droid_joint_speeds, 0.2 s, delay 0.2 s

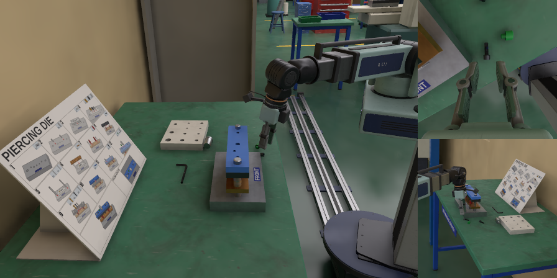R joints -54 94 50 50 -9 -90 65, 413 447 58, 17 -3 -98, -19 -98 0, 28. Torso joints 614. Base. Camera 175 1352 556, 39 -80 -46, -91 -42 -4

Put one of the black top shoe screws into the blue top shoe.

[0.00, -0.05, 0.000, 0.000, 0.00, 0.04, 0.03, 0.71, 0.000, 0.000, 0.000, 0.00]
